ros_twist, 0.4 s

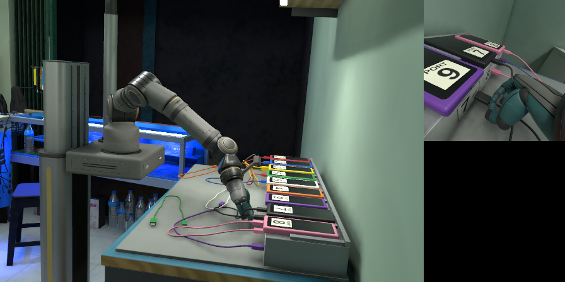R 578 -353 875, 50 0 -87, -3 -100 -2, 0, tips 14 31 90, 16 43 91, 6 36 60. Base. Camera 619 -1346 1250, -16 97 -17, 98 17 6

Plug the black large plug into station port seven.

twist: {linear: {x: 0.016, y: 0.001, z: 0.002}, angular: {x: 0.12, y: 0.00, z: -0.20}}
gripper: {position: 0.000}
thumb: {thumb_x: 0.000, thumb_y: 0.000, thumb_z: 0.000}
index: {index_x: 0.000, index_y: 0.000, index_z: 0.000}
middle: {middle_x: 0.000, middle_y: 0.000, middle_z: -0.007}
cmd_vel: {linear: {x: 0.000, y: 0.000}, angular: {z: 0.000}}
